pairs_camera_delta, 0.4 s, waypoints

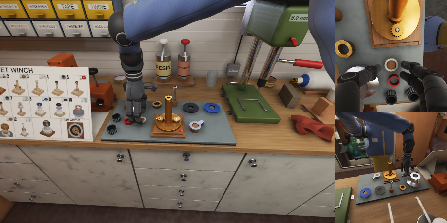R -123 13 670, 0 79 62, -19 61 -77, 47, tips 0 -35 177, 15 34 178, -15 34 178. Camera 498, 0 -77 -63

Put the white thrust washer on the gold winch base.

position x=+3 y=+18 z=+16 rotation rx=+0.0 ry=+0.1 rz=+0.0 grip=-14 thumb thumb_x=+0 thumb_y=+8 thumb_z=+0 index index_x=+0 index_y=-8 index_z=+0 middle middle_x=+0 middle_y=-8 middle_z=+0
